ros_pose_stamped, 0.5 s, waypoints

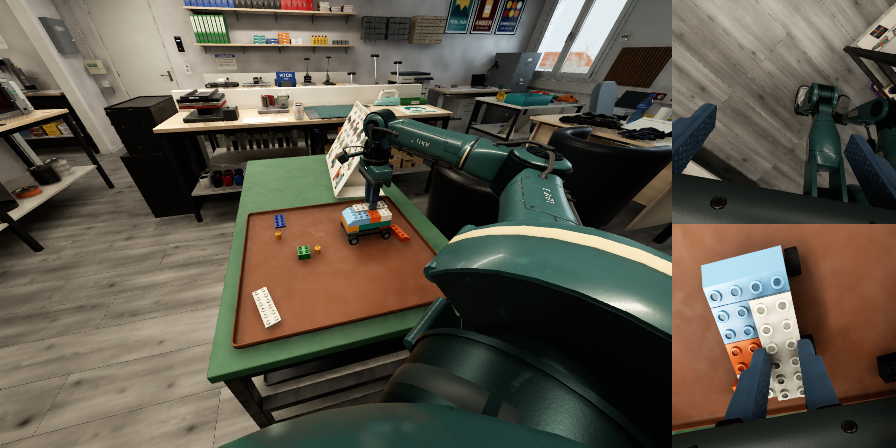R 419 -512 959, 1 1 -100, 87 -49 0, 25. L 269 334 1022, 1 -1 -100, 1 -100 1, 110. Base. Head -44 37. Camera 89 -57 1298, 58 -55 -60, -69 -72 0
right_pose: {position: {x: 0.4190, y: -0.5116, z: 0.9588}, orientation: {x: -0.862, y: -0.506, z: -0.005, w: 0.002}}
right_gripper: {position: 0.0246}
left_pose: {position: {x: 0.2693, y: 0.3339, z: 1.0219}, orientation: {x: 1.000, y: 0.004, z: 0.006, w: 0.004}}
left_gripper: {position: 0.1100}
base: {forward: 0.0000, left: 0.0000, turn_left: 0.000}
head: {pan: -0.766, tilt: 0.649}

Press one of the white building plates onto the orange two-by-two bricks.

right_pose: {position: {x: 0.4176, y: -0.5131, z: 0.9588}, orientation: {x: -0.861, y: -0.508, z: 0.004, w: 0.008}}
right_gripper: {position: 0.0355}
left_pose: {position: {x: 0.2711, y: 0.3315, z: 1.0234}, orientation: {x: 1.000, y: 0.000, z: 0.000, w: 0.000}}
